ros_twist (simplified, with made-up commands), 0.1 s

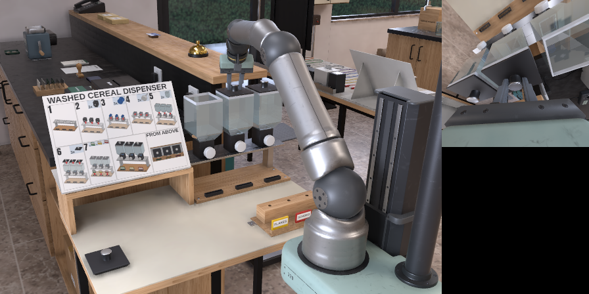R -94 -711 376, -17 -39 -91, 92 -39 0, 28. Base. Camera 719 710 809, -44 -82 -38, -88 47 0

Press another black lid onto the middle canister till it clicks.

twist: {linear: {x: -0.001, y: -0.002, z: -0.011}, angular: {x: 0.00, y: 0.00, z: 0.00}}
gripper: {position: 0.000}
cmd_vel: {linear: {x: 0.000, y: 0.000}, angular: {z: 0.00}}
